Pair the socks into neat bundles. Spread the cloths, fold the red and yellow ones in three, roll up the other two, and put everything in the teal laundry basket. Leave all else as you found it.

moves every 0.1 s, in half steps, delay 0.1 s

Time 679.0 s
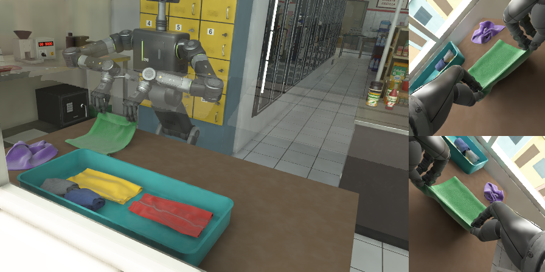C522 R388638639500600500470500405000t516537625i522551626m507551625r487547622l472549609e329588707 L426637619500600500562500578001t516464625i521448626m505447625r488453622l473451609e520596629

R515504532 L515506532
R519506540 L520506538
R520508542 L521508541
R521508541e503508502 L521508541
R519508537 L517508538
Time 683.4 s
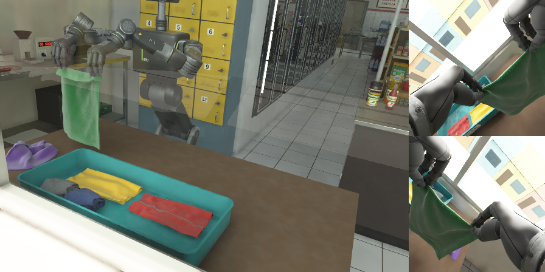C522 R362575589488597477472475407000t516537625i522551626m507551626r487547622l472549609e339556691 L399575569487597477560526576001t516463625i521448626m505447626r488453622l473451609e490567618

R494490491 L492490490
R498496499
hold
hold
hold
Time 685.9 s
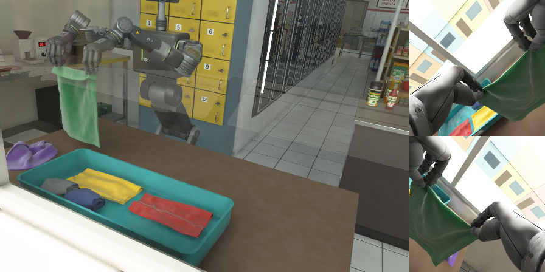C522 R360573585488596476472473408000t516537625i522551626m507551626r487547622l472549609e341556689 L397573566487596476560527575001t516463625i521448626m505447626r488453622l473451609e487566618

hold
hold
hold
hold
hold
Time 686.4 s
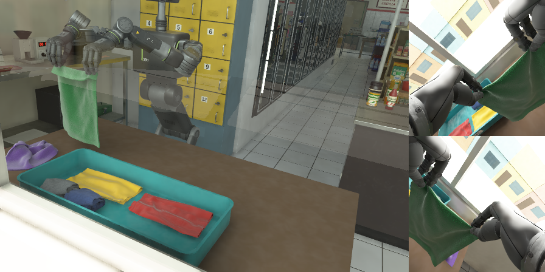C522 R360573585488596476472473408000t516537625i522551626m507551626r487547622l472549609e341556689 L397573566487596476560527575001t516463625i521448626m505447626r488453622l473451609e487566618

hold
hold
hold
R501512503 L501512503
R501528506 L502528504501500498500
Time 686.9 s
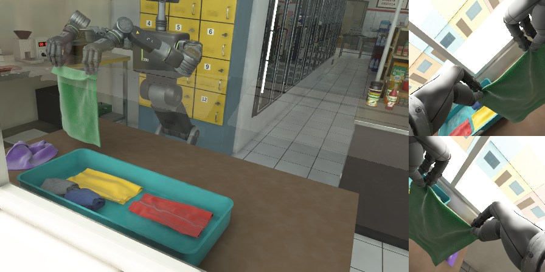C522 R360573585488596475472473408000t516537625i522551626m507551626r487547622l472549609e341556689 L397573566487596476560527575001t516463625i521448626m505447626r488453622l473451609e487566618

R502544508502502501500 L504546508
R504550512503502499500 L505552513501500498500
R509550518 L509550518
R510540524503500499500e487518513 L513540523504500498500
R517530536504500498500e485512514 L519530537
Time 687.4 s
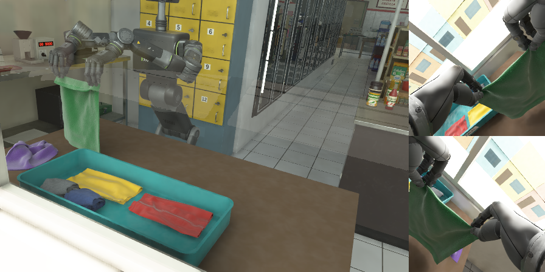C522 R361585588488597477471475408000t516537625i522551626m507551626r487547622l472549609e339562691 L399585568488596477560526575001t516463625i521448626m505447626r488453622l473451609e490572618

R524524547505500496500e482510517 L524524547505500496500
R526524551507500497500 L524524550505500496500
R524526550507500497500 L524528550507500497500e527514504
R522526546 L524524547507500497500e528508505
R522530546504500498500 L522530546e525512505
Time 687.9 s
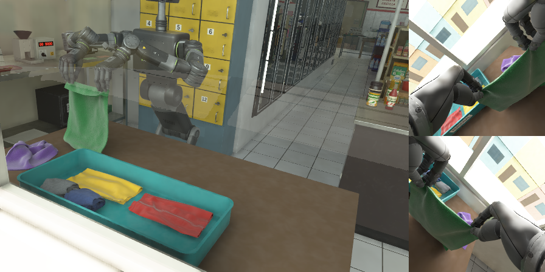C522 R367592599490598481471479407000t516537625i522551626m507551626r487547622l472549609e335565695 L405592579490598481561521577001t516463625i521448626m505447626r488453622l473451609e498577619

R522534546507500497500 L520534545505500496500
R521530543507500497500 L521530543505500496500
R521532543507500497500 L523532545507500497500
R521534543 L521532543506500499500
R521534543504500498500 L521534543504500498500
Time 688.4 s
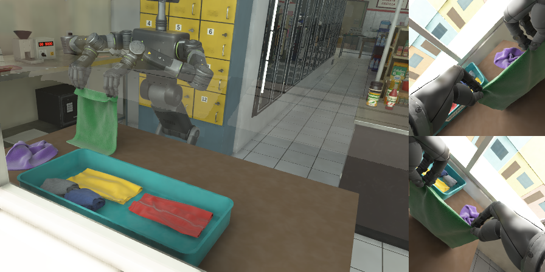C522 R373602611492599486470484406000t516537625i522551626m507551626r487547622l472549609e331569699 L411602591492599486561516578001t516463625i521448626m505447626r488453622l473451609e504581620

R520534542505500496500 L520532542505502496500
R520534542507500497500 L520534542505500496500
R521534541507500497500 L521534541505500496500
R522536542 L521536541507500497500
R521536541504498498500e495514511 L521536541
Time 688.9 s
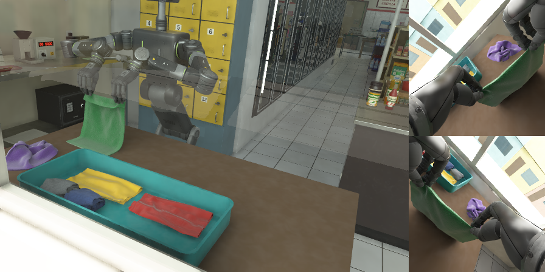C522 R379611621494599490470489405000t516537625i522551626m507551626r487547622l472549609e330575702 L416611601495599490562511578001t516464625i521448626m505447626r488453622l473451609e510586623

R518536541505500496500 L520536542504500498500
R518536541505500496500 L520536542505500496500
R521540541507500497500 L519538540505500496500
R522538539 L519538540504500498500
R520540538504500498500 L519540540506500499500e519512511
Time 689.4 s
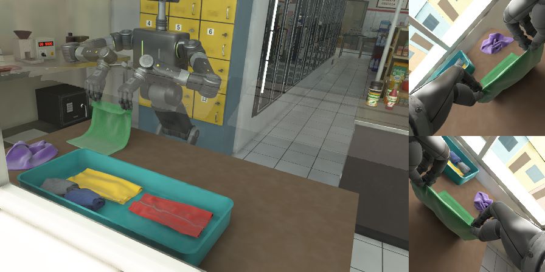C522 R384621632497600494470494405000t516537625i522551626m507551626r487547622l472549609e329580705 L422621612497600494562507578001t516464625i521448626m505447625r488453622l473451609e515590626

R517540538504500498500 L519540540507500497500
R519540540507500497500 L519540540
R517538538507500497500e500518507 L517540538505500496500
R515538534e500516507 L516536533
R514534529504500498500 L514532529504500498500
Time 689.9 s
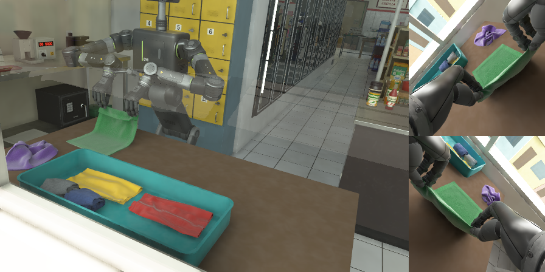C522 R389632641499600499470498405000t516537625i522551626m507551625r487547622l472549609e329586707 L427632621499600499562502579001t516464625i521448626m505447625r488453622l473451609e520594629

R511526522 L511524522
R508516517 L508516517503500499500
L505508511
hold
R499498502 L499498502
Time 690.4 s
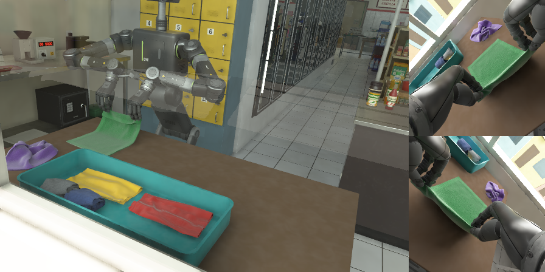C522 R391637645500600500470500405000t516537625i522551626m507551625r487547622l472549609e330590708 L429638626500600500562500579001t516464625i521448626m505447625r488453622l473451609e522597631

hold
hold
hold
hold
hold
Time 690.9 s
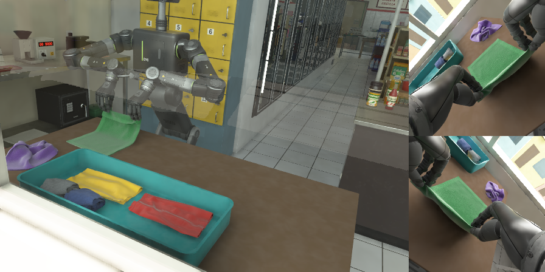C522 R391637645500600500470500405000t516537625i522551626m507551625r487547622l472549609e330590708 L429637625500600500562500579001t516464625i521448626m505447625r488453622l473451609e522597631

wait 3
R503506507501500498500 L503506507
R505514511 L505514511501500498500
R508524517503500499500 L508524517502500497500
R510530521504500498500 L508530520504502498500
R510532521504500498500 L508530520504502498500
R508528517504500498500 L508528517504500498500
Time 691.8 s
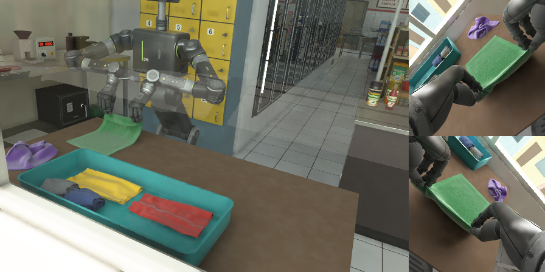C522 R393642648501600502470502405000t516537625i522551626m507551625r487547622l472549609e330593709 L430642628501600502562498578001t516464625i521448626m505447625r488453622l473451609e523599632

R507524514504500498500 L505524513
R503520509505500496500 L505520511504500498500
R501516506508500496500 L503516507508500496500
R499512502512500493500 L501510503512500493500
R499508497516500491500e499490494 L497506498516500491500
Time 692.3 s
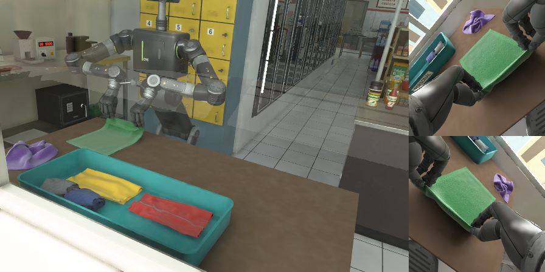C522 R394649651503600507470508405000t516537625i522551626m507551625r487547622l472549609e331596711 L432649631504600506562493578001t516464625i521448626m505447625r488453622l473451609e524601634

R496506495521500487500 L494506494522500489500
R494504494523500487500 L496504492523500487500e478488483
R494502491525500488500 L495502489523500487500e478488483
R495502489525500488500 L494502491523500487500e476492486
R495502489523500487500 L494504491525500488500
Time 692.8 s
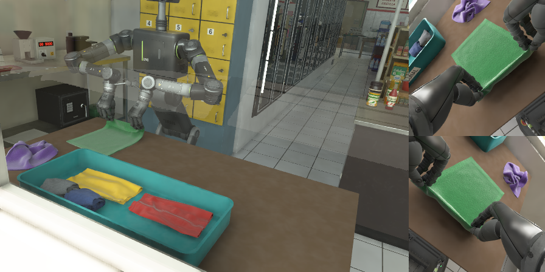C522 R394651650513596525472528408000t516537625i522551626m507551625r487547622l472549609e331594709 L432651630514596524560472575001t516464625i521448626m505447625r488453622l473451609e519599631

R494504491523500487500 L493504488525500488500
R492506490523500487500 L493506488525500488500
R492508487523500487500 L492506487523500487500
R491510484523500487500 L490510486523500487500
R490514483523500487500 L490514483523500487500
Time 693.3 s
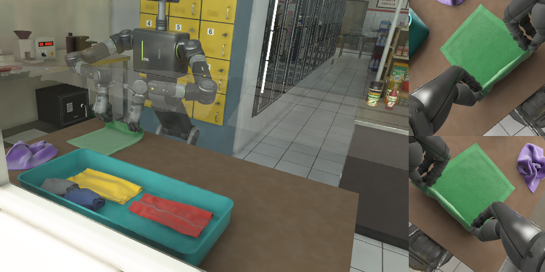C522 R393652648524586545477550417000t516537625i522551626m506551625r487547622l472549609e333594705 L430652628524586545556450566001t516464625i521449626m505448625r488453622l473451609e512599628

R489516481522500489500 L489518481523500487500
R489520481521500490500 L489518481521500490500
R489520481518500491500 L491518482518500491500
R491518484511500495500 L491518484
R492514487 L492516487
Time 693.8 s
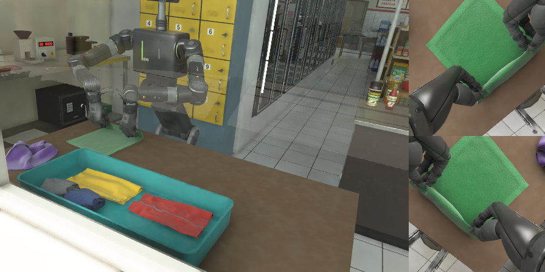C522 R390657643533572561483568429000t516537625i522551626m506551625r487547622l472549609e339596700 L428656623533572561550432554001t516464625i521449626m505448625r488453622l473451609e501600627

R494512491 L494512491
R494508494 L496508495
R497504498500500500500 L499504497
R500500500
hold
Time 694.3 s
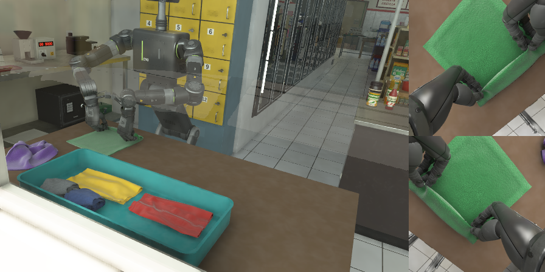C522 R389660640533571562483569430000t516537625i522551626m506551625r487547622l472549609e342597698 L426660620533571562549431553001t516464625i521449626m505448625r488453622l473451609e498601627

hold
hold
L499498502
R499498502 L497498501501500498500
R497498498 L497498498
R494498494 L496498495
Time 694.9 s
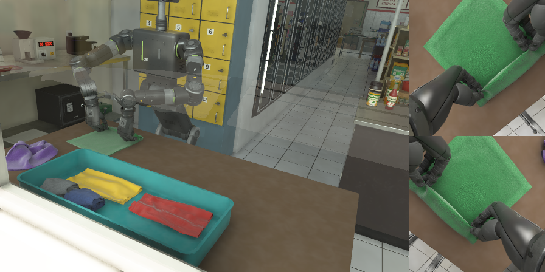C522 R389660640533571562483570430000t516537625i522551626m506551625r487547622l472549609e342597698 L426660620533571562549431553001t516464625i521449626m505448625r488453622l473451609e497601627

R495498489 L494500491
R493498488 L492500490
R493498488 L492500490
R494498491 L496498492
R496500495 L496498495
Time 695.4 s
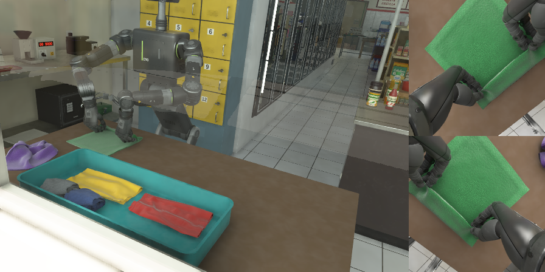C522 R387660637533571563484570430000t516537625i522551626m506551625r487547622l472549609e343596696 L425660618534570562549430553001t516464625i521449626m505448625r488453622l473451609e495601627

hold
L500498500
R499498502
hold
L499498502
hold
Rt503533484i497482492m498492496r500503500l500502501 Lt503466483i498519491m500506496r500498500l499498501
R500496500500498500500t501513494i499501499m498505499r499511501l498512502 L500496500502498501500t501485493i500501498m499494499r499489501l498491501
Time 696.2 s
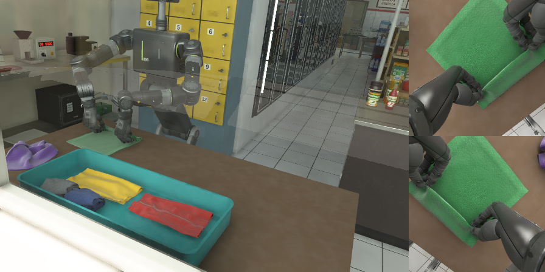C522 R387660636533571562483570430000t516537625i522551626m506551625r487547622l472549609e344596696 L424660617534571562549430553001t516464625i521449626m505448625r488453622l473451609e494601627

R498494499t499488499i499519501m498518500r499522502l499523501 L498494499t499509499i500482500m499485500r499478502l498477501
R498494496t499479500i500523499m500523501r500521500l501521500 L498494496t499520500i500477500m500482501r500479500l500475500
R496494495t499476501i499522498m500519500l501514499 L496494492t499523501i499479499m500482501r501481499
R494496491t500487500i499511498m500517500r501510498l501509499 L496496492t500514500m500479501r501487498l502492499
R492498490t500497500i499503500m500515501r501510499l501506499 L494498491500500500500t500503500m500481502r501489499l501496499
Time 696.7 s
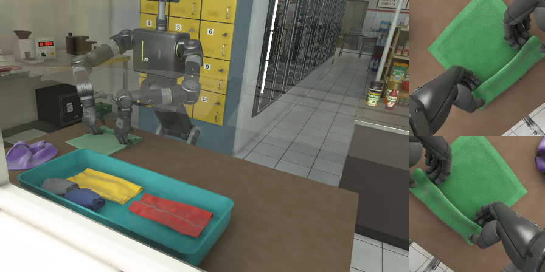C522 R386659635533571563484569430039t515518624i521575625m504569624r487570622l471574610e344596695 L423659615532571563549431553038t515482624i521426625m504433623r488429622l471424610e493600626

R492496490497500501500m500513501r501509499 L495498489497500501500i500497500m500483501r500491499
R492494490493500503500m500512501r501507499 L495496487494500501500m500485501
R492488490489500505500m499509501r500504500 L495490489492500504500i500501501m499487502
R496480492486500507500m499506502e482484505 L496482492487500508500
R496472495481500511500r499497501 L498474496481500511500r500502501
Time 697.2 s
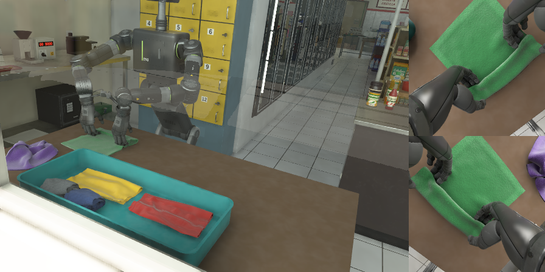C522 R384657632531575558482565426047t515518624i521576625m504583625r488581621l472579609e344594694 L422657612531575559551435556048t515483624i521423625m504417625r488419621l472421609e492599626

R501468503477500513500m500495500r499496501 L502466501475500512500m500499501r500504501e539484495
R503464509471500514500m500492500 L504464508471500514500m500508500r500504501
R506466516468500515500r500498500 L509466516470500516500m500510500
R510470524467500516500 L510472524467500516500m500508499
R514476529467500516500 L514476529467500516500m500504499
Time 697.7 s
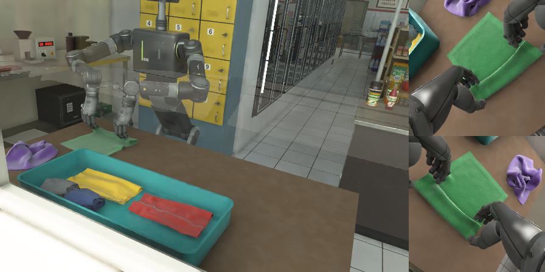C522 R384649632520590538475542413044t515518624i521576625m504577626r487577622l472579609e336590700 L422650612520590539557457570045t515483624i520424626m504421626r488423622l472421609e503596625

R516482533467500516500m500499499 L515482534467500516500
R519490537466500518500 L519490537466500518500
R519496540466500518500e488508521 L519494537466500518500
R519500537469500518500 L519498537469500518500
R515500532471500514500 L515500534473500515500
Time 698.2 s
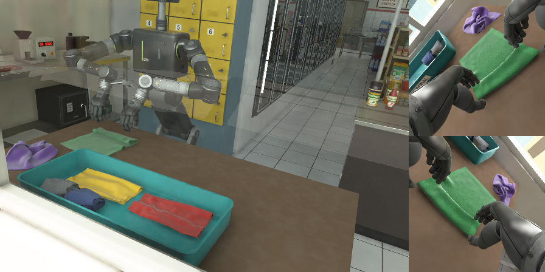C522 R388647640504600509471510405043t515518624i521576625m504576625r487577622l472579609e331591707 L426647620505599509562490578044t515483625i520424626m504423625r488423622l472421609e517598629

R514502526478500511500 L513504528478500511500
R510502521483500508500 L508502520482500509500
R505502513489500505500 L505500513489500505500
L503500507494500501500
R499500502499500502500
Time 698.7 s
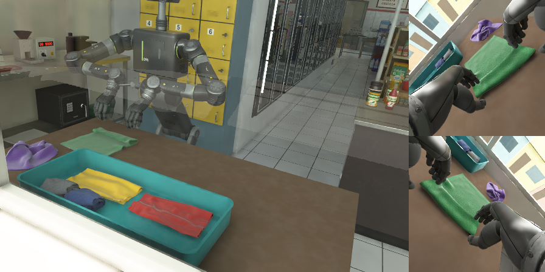C522 R391647644496600493471492405043t515518624i521576625m504576625r487577622l472579609e330595710 L428647624496600493562508578044t515483625i520424626m504423625r488423622l472421609e524601634

R500498500
hold
R501500498t500505500i500495500m500496500r500495500l500495500 L498498499501500503500t500495500i501506500m500505500r500505500l500505500
R501502496497502498500 L493502496499500504500
R502508489493502496500t500505500i500495500m500496500r500495500l500495500 L490508490498498506500t500495500i500506500m500505500r500505500l500505500
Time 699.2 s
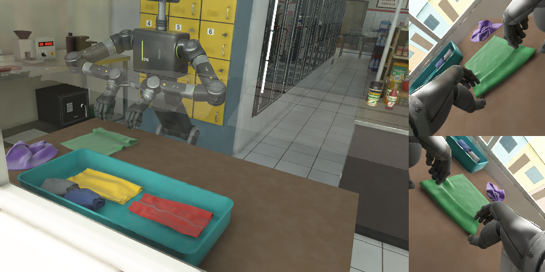C522 R391648644496600492471491405039t515520625i521573625m504574625r487574622l472576609e331595710 L428648624495600493562509578039t515480625i521427626m504426625r488426622l472424609e524601634

R503514485491502496500t500501500i500499500m500501500r500496500l500496500 L487514487497498508500t500499500i500502500m501500500r500504500l500504500
R503520485491504496500t500509498i500495499m500498500 L487518487498498511500t500492499i500505499m500502500e502504504
R502522487491504496500t500502500i500498500 L491520489498498511500t500498500i500501500
R501522491491504496500t500506499i500497500m500499500 L494520491498498511500t500495499i500503499
R499522497492502497500t501513497i500493499m500496499 L495522497497498508500t500502500i500498500m500502500
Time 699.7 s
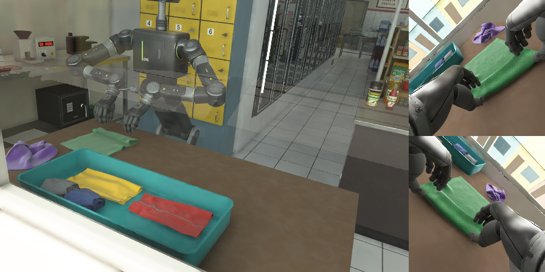C522 R392653640499599484467485407028t515527624i521568625m504570625r487569622l472571609e332599711 L425652620487599491559515579028t515474624i521432625m504430625r488430622l472429609e525603635

R498522499t500501500i500499500m501500500e501508506 L498522499m500501500
R497522501498500499500t500494501i500503500m500499500e501504503 L497520501499500502500
R498516499m500500501 L498516499
R500512500 L499514502
R500508500 L499508502
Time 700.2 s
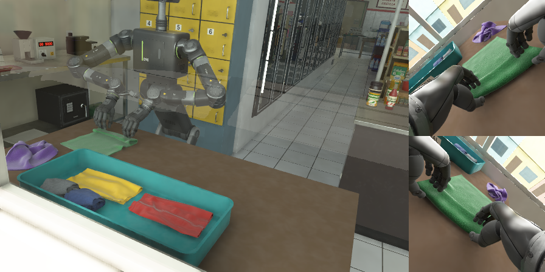C522 R391658639500598482467483407028t515526624i521569625m504569625r487569622l472571609e333602712 L424658619485598490558517579029t515475624i521431625m504431625r488431622l472429609e525606637

hold
hold
hold
R501500503497500501500 L502500501
R501504503 L502504501
R498510503 L501508503499498502500
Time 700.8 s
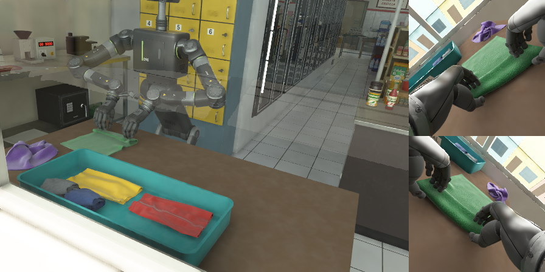C522 R391659639500598482467483407029t515525624i521569625m504569625r487569622l472571609e333603713 L424659620484598490558518579030t515475624i521431625m504431625r488431622l472429609e525606638

R499510502 L499510502
R499510502 L499510502
R499510502 L499510502
R499512502 L501510503
R501512503 L502512501
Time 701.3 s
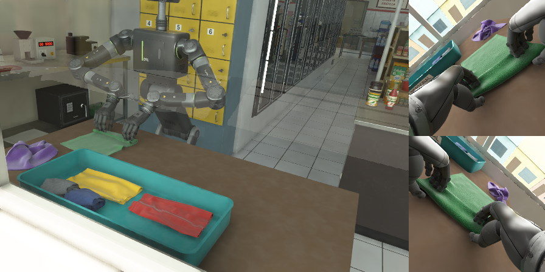C522 R391662639500598480467481408029t515525624i521569625m504569625r487569622l472571609e334604713 L424662620484598489558518580030t515475624i521431625m504431625r488431622l472429609e525608639

R499498502 L499498502
R499496502r500501500 Li500501500
hold
Ri501500501 L500500500
Lm500500501
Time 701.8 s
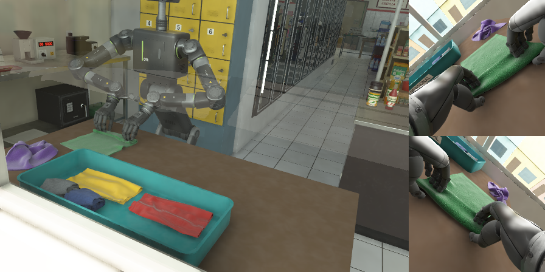C522 R391662639500598480467481408029t515525624i521569625m504569625r487569621l472571609e334604714 L424662620484598489558518580029t515476624i521431625m504431625r488431622l472429609e525608639

hold
Rt500501500i500497500m500498500r500498500l500498500 Lt500499500i500502500m500502500r500502500l500503500
Rt500504500i500493500m500495500r500495500l500495500 L498498499t500496500i500505500m500505500r500505500l500505500
R499500497m500495500l500495500 L498498496m500505500r500505500l501505500
R498500496t500504500i500493499m500495500r500495500l500495500 Lt500496500i500505500m500505500r500505500l501506500
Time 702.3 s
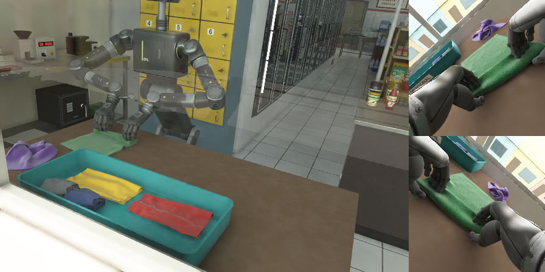C522 R391662639500598480467481408023t515527624i521565626m504566625r487566621l472568609e334604714 L424662619484598489558519580024t515473624i521434625m504434625r488434622l472432609e525608639

R498500496t500503500i500492499m500495500r500495500l500495500 L497500498t500497500i500505500m500505500r500505500l500505500
R498500496t500503500m500495500r500495500l500495500 L495500497t500497500i500505500m500505500r500505500l500505500
R498500496t499504500i500494500m500495500r500495500l500495500 L496500495t500497500i500506500m500505500r500505500l500505500
R498500496i499494500m500495500r500495500l500495500 L495498497t500496500i500506500m500505500r500505500l500505500
R496502495t499505500i499494500m500495500r500495500l500495500 L495498497t500496500i500506500m500505500r500505500l500505500
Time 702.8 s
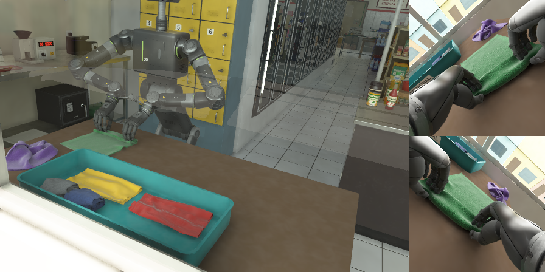C522 R391662637500598480467481408012t516531624i522557626m504559625r487559622l472560609e334604713 L423662618484598489558519580013t515469624i521441626m504441625r488442622l472441609e524608639

R496502495t499505500i500493499m500495500r500495500l501495500 L495500497t500496500i500507500m500505500r500505500l500505500
R496502495t499506500i500493499m500494500r500495500l501495500 L496500495t499495500i500507499m500506500r500505500l500506500
R496502495t499507500i500494499m500495500r500495500l500495500 L496500495t499495500i500508498m500506500r500505500l500506500
R498502496t499508499m500494499r500495500l500495500 L496500495t500493499m500506499r500505500
Rt499505499i500497499m500494500r500495500l500496500 Lt500492498i499504499m500502499r500504500l501503500
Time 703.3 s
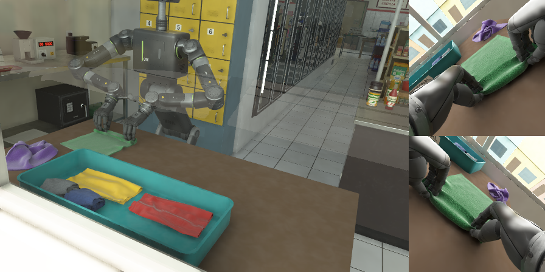C522 R390661636500598480467481408002t516534626i521551626m504552626r487552622l472552609e334604712 L422661617484598489558518580003t515467625i522449626m504449626r488449622l472449610e523608638

Rt500516495i499491497m500496499 Lt502478492i498511495m501505497
R497504501t502530488i498484493m501493496 Lt504465484i497518491m501509495
Rt504541479i497477489m501490494 Lt505461481i497522490m501510495
Rm501490494
Lt505463481
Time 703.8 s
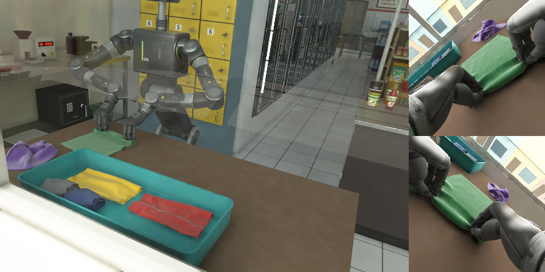C522 R390661635500598480467481408000t516537625i521551626m503550626r487548622l472549609e334604712 L422661617484598489558518580000t515463625i522450626m504451625r488453622l473451610e523608638

Lt505462480m500511494
Li497522489
Rt504539479
Rm501489494
R499502502
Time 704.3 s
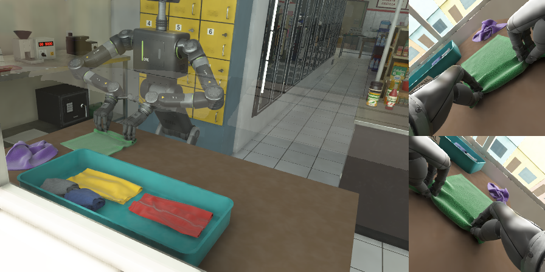C522 R390661635500598480467481408000t516537625i521551626m504550625r487548622l472549609e334604712 L422661617484598489558518580000t515463625i522449626m507451625r488453622l473451610e523608638

R497498501503500499500i497476488 L497494501502500497500
R497492501507500497500t504540479 L497488501505500496500
R494486498512500493500r500499500 L495480497511500495500
R493480496514500493500 L496476492514500493500
R494476491517500492500 L494474491517500490500
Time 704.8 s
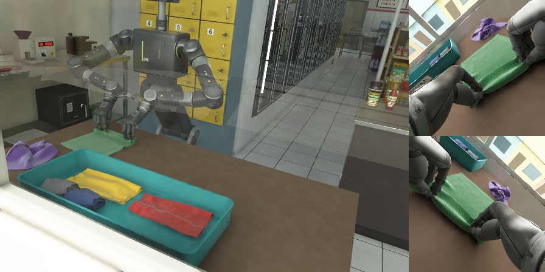C522 R390660635503599486466488407000t516538625i521551626m502548625r487547622l472549609e334602712 L422659616487599494558512580000t515463625i521449626m507451625r488453622l473451610e522607636

R495478489518500491500 L494478491517500490500
R495480489521500487500e495470482 L494480491519500489500
R492482487522500489500e495468482 L493482488522500489500
R490484486522500489500 L490484486522500489500
R490486483522500489500 L490486483522500489500
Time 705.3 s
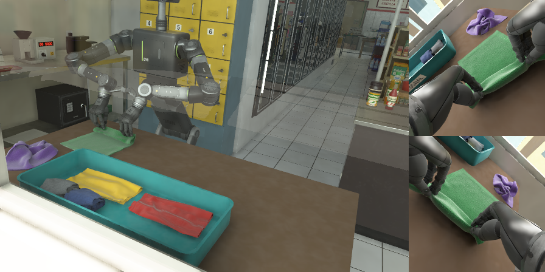C522 R388655633512599505466508406000t516538625i521551626m502548625r487547622l472549609e332595707 L421654614497599512558492581000t515463625i521449626m507451625r488453622l473451610e517601631

R490490483519500489500 L491490484521500487500
R491490482518500491500 L493490486518500491500
R493492488514500493500 L493492488514500493500
R496494492509500494500 L496494492509500494500
R498496496504500498500 L497496498504500498500
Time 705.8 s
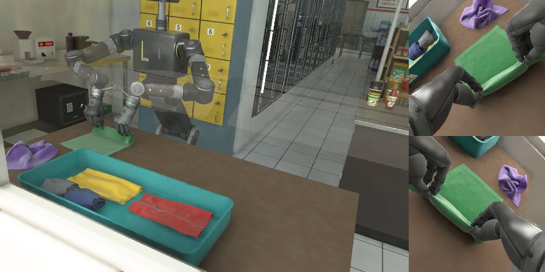C522 R387653629520596520468526409000t516539625i521551626m502548624r487547622l472549609e334591703 L419652610505596528557474578000t515463625i521449626m508451625r488453622l473451610e510598627

hold
hold
hold
hold
R497500498504500498500 L498500496504500498500
R493500493509500494500 L495500489509500494500
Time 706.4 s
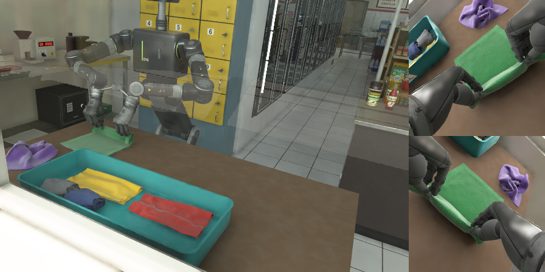C522 R386653628521595521468527409000t516539625i521551626m502548624r487547622l472549609e334591702 L419652610506596529557473578000t515463625i521449626m508451625r488453622l473451610e509598627

R490500483514500493500 L491500482516500491500e469488489
R487500479518500491500 L490500479519500489500
R489502478521500490500 L489502478521500490500
R487504479522500489500 L489504481521500490500
R489504481519500489500 L491506482519500489500
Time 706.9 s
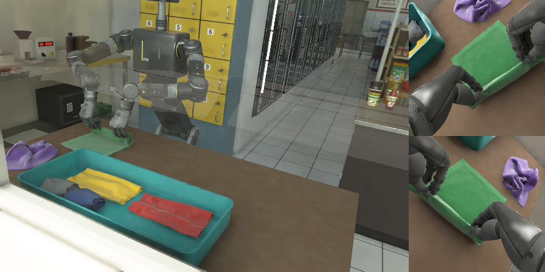C522 R384653624528590534470542414000t516539625i522551626m502548624r487547622l472549609e338590698 L417653606513590542554458573000t515463625i521449626m508451625r488453622l473451610e500596625

R489504481518500491500 L489506481519500489500
R489506481517500492500 L489508481516500491500
R490508483514500493500 L490508483513500492500
R490512483512500493500 L491510484512500493500
R491514484511500495500 L491512484511500495500
